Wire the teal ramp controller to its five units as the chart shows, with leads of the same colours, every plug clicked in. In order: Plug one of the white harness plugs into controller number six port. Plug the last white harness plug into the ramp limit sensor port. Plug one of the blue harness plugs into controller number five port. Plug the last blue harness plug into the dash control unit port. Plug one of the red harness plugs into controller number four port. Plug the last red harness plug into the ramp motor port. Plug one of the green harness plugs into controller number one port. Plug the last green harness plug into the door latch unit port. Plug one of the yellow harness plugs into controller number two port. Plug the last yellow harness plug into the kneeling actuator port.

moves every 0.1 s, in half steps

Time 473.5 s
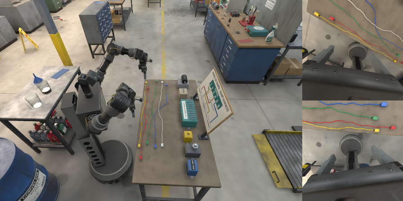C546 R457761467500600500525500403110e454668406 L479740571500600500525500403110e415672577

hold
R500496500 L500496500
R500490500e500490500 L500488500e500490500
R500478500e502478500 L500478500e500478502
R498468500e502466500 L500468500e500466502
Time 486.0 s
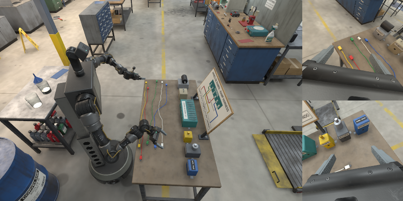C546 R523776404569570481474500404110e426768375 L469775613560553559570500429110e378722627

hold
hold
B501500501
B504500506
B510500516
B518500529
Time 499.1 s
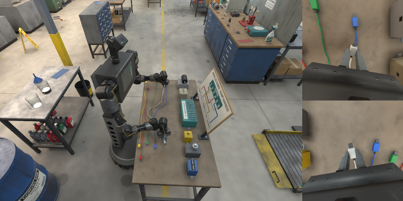C546 R526816427508597476406500467019e447775426 L537813610511596524591500458019e457778606

R524488512500470498500 L516498388498530500500
R524490512500468498500 L516498386498530500500
R524492512500468500500 L518498384498530500500
R524492512500468500500 L516498384498532500500
R524494512500468500500 L516498386498532500500
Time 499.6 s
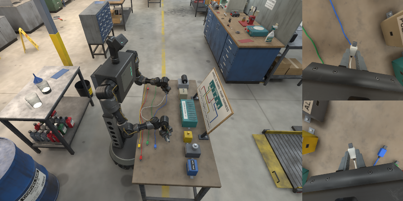C546 R533814430515597479419500441019e449775431 L541813580517596520575500434019e464779601

R524496514500468500500 L516498386498530500500
R526496514500470500500 L516498384498530500500
R526496516500470500500 L516496384498530500500
R526496514500468498500 L518496384498532500500
R524498512500468498500 L516498388500532500500
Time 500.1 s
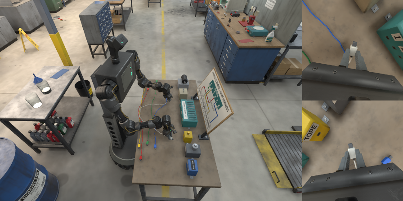C546 R540813434521597485440500420019e452775437 L546812549522597514554500416019e476779589

R524498514500468500500 L516498386500530500500
R526498514500468500500 L516496386498530500500
R526500512500470500500 L516496386498530500500
R526502512500470500500 L514496388498530500500
R526502512500468500500 L514496388500530500500
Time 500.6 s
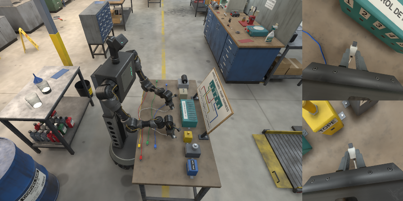C546 R547813437524597491466500406019e457774442 L550812519525597508528500404019e486777571

R526504514500468500500 L514498386500532500500
R524506512500470500500 L514498386498530500500
R522506510500472498500 L518502390498530500500
R522508508500474498500 L524510398498528500500
R524516506500484500500 L528522426498520500500
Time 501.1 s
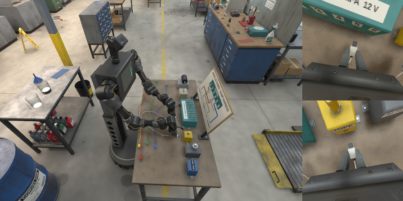C546 R553815440526596498493500400019e462772446 L554813489525597501501501400019e494769550

R528522504 L532530452498512500500
R522520502 L528528478
R514510500 L518518494
R504504500 L508510502
R500500500
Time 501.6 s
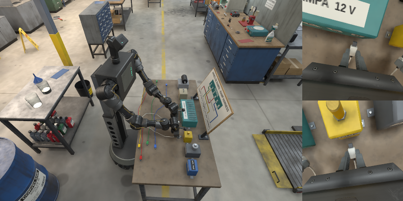C546 R558819440526597499495500400019e466769445 L560818482525597499495500400019e498765544

hold
R500500500
L500502502500500500509
L498502502
L494504500
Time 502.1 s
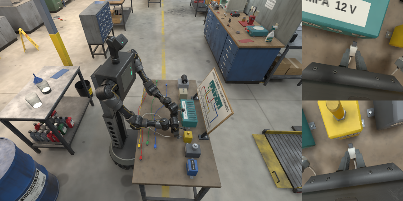C546 R558819440526597499495500400019e466769445 L560819482526597498495500400019e498765545

L490506500
L486512500
L486518502
L486524502502500498500
L492528502
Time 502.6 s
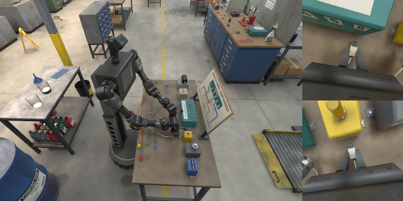C546 R558819440526597499495500400019e466769445 L557823483526597499495500400019e496766546

L496528500500500500500
L498522500
L496518500
L498516500500500500509
L498514500
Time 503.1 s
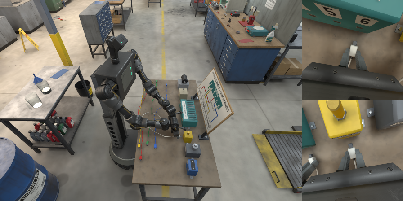C546 R558819440526597499495500400019e466769445 L556828483526596499495500400019e496766545

hold
hold
hold
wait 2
L502494500500500500490
L506482500
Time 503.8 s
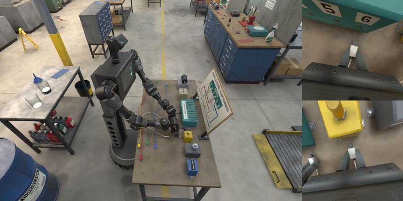C546 R558819440526597499495500400019e466769445 L556828483526596499495500400020e496767546

L510466498
L510458498
L508464498
L506476498
L504488498
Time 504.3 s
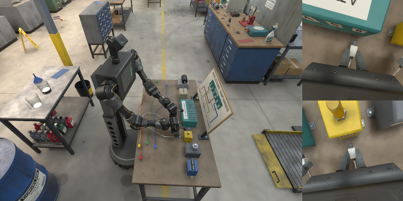C546 R558819440526597499495500400019e466769445 L558820482526596499495500400019e497766545

hold
hold
hold
R502498500500500508500
R504496500500498516500
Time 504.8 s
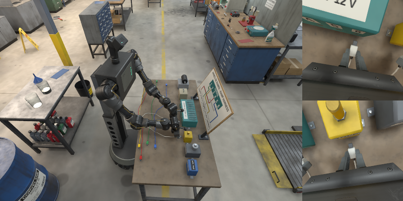C546 R558818440523597499495500400019e467769445 L558819482527596499495500400019e497766545

R506494500500498520500
R506496502500500518500 L502500502
R506496502500500512500 L508498504500500502500
R506498500 L514496506
R510500500 L516496502
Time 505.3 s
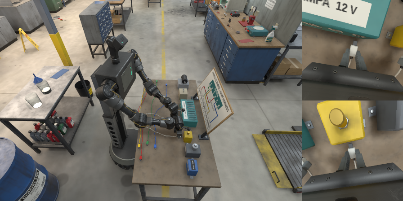C546 R560818440511599499496500400019e476763445 L561819483526597499495500400019e498765545

R514500500 L516500500
R518498500 L516500500
R518500500 L518500500
R522500500 L522498498
R526498500 L524498498
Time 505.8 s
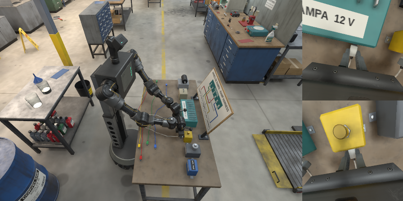C546 R564818440511599499496500400019e481759444 L565819483525597499495500400019e501762543

R532498500 L530500498
R536498500 L536500498
R536498500 L534500498
L526500500
hold
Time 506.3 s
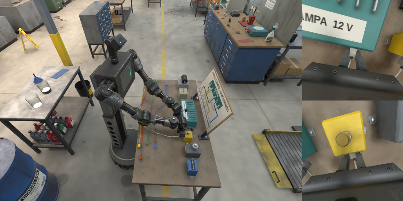C546 R566818440509600499496500400019e485754444 L566819482524597500495501400019e503760540

hold
R512498502 L510500500
R498498502 L498500502
R494498500 L494500500
hold
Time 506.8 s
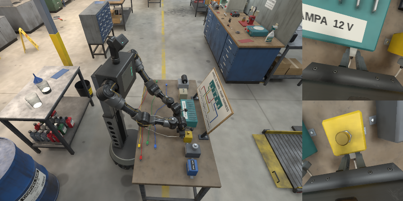C546 R566818440511599499496500400019e482758444 L566819482526597499495500400019e502762542

hold
R498498502500500498516 L496498502500500500516
hold
hold
hold
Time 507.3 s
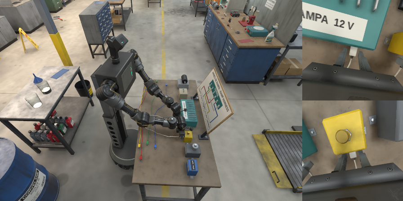C546 R565818440512599499496500400035e481758444 L566819483526597499495500400035e501762542

R498496500
R498492500 L498490500
R498484500 L496476504500498500500
R490470500500504500500 L490458518500494500500
R482460498500508500500 L484448538500488500500
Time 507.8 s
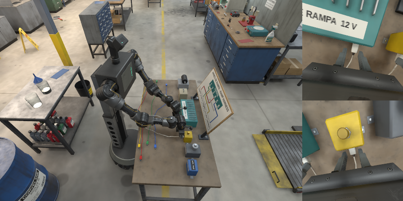C546 R564813440513599499494500400035e480759445 L564812485526597499498500400035e500763544

R472464494500518500500 L480458570500478500500
R466474492500526498500 L482476598500472500500
R462484490500532498500 L484494610502470500500
R458490488500532498500 L486502614502468500500
R456496486500532498500 L488506616500466502500
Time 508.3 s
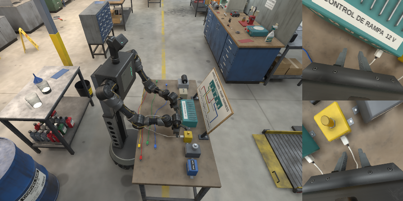C546 R554807437514599496469500405035e471766445 L560808511525597506524500403035e495772561

R454500484498532498500 L486506616500466502500e468524566
R456502486498532498500 L486504612502468500500e468520562
R456506484498534498500 L486504614502468500500e468516564
R456506484498534498500 L486504614502468500500
R456506484498532498500 L486506612502468500500
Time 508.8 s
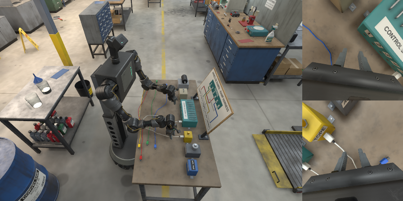C546 R542808433514598490441500419035e460772440 L556809542522597513552500414035e486777578

R456506486498532498500 L486506612502468500500
R454506486498532498500 L486504612500468500500
R454504484498532498500 L486504610500470500500
R454506484498532498500 L484504612502470500500
R456506484498532498500 L484504614502468500500
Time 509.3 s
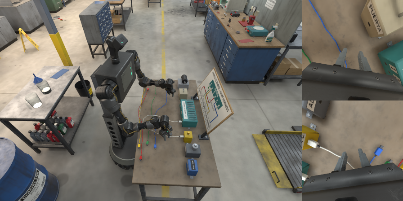C546 R530810429512598484420500441035e449776433 L553810572517597519574500433035e476778593

R456506486498532500500 L484504610500468500500
R456504486498532500500 L486504610500468500500
R454506484498532500500 L486504612502468500500
R454506484498532498500 L486504612502468500500
R454506484498532498500 L484504612502468500500
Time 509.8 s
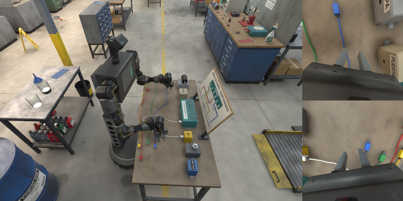C546 R517811425508597479406501467035e441777425 L549811602511597523591500458035e469778602

R454508486498534500500 L484504612502468500500
R456510486496532500500 L484504610500470500500
R458512488496530500500 L486506606500470500500
R462514488498528500500 L486508602502470502500
R472516490500522500500 L490514584502476500500
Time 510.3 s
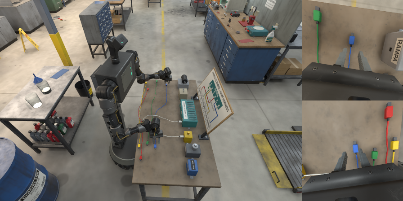C546 R506814422502597475400501495035e433776418 L545813631504597525599500485035e468776607

R482516492498518502500 L492520564502482500500
R490516496 L494522536500488500500
R498514498500504500500 L500520516502494500500
R500510500 L500512502502498500500
hold
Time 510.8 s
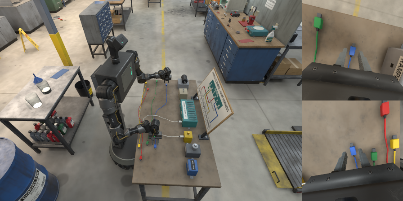C546 R505818421500597474400500502035e431776418 L544818638502597526600500493035e468776608

hold
hold
R500516500 L502518496
R500534500 L504534494
R500540502 L502542496498500500500
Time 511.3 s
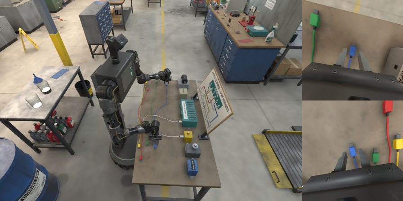C546 R505822421500597474400500501035e431777419 L544822637502597526600500493035e469777607

R500536500 L502538498
R500528500 L500528498
R500516500 L500516500
R500506500
hold
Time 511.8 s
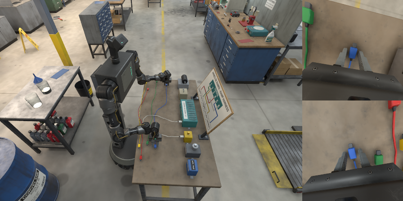C546 R505828422500597474400500501035e430778422 L545828637502597525600500493035e469777604

hold
R500500500498500500465 L500500500500500500465
hold
R500500500500500500500
R500500500
hold
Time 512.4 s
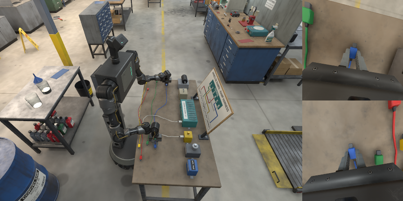C546 R505828421500597474400500501019e430778422 L545828637502597525600500492019e469777604

hold
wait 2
R502490498 L500490494
R504480496 L500476486500502500500
R506468492500492500500 L502458472500510500500
R510462488500482500500 L504448452500520500500
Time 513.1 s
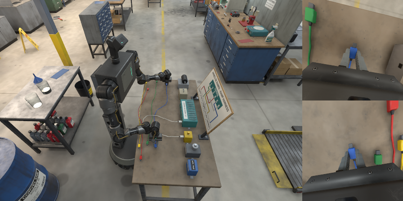C546 R506824421500596474400500499019e431777420 L545823634503597525599500489019e468777605

R516460480500474500500 L508450426500528500500
R524462472500468500500 L510460406500532500500
R530468466500466500500 L510476394500534500500
R536476460500466500500 L510488388500534502500
R538484458500466500500 L508496386498534502500
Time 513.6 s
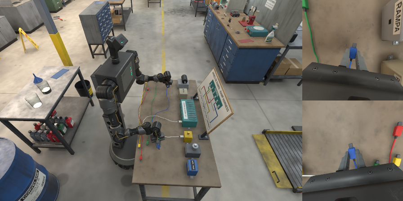C546 R512815413508597475404500471019e433777421 L547814609510596525592500462019e467778604

R538488458500464500500 L510498386498536500500
R538492458498464500500 L510498384498536500500
R536496456498466500500 L510496386498534500500e516506464
R536498456500466500500 L510496386498534500500e518506460
R538496456500464498500 L510498384498536500500
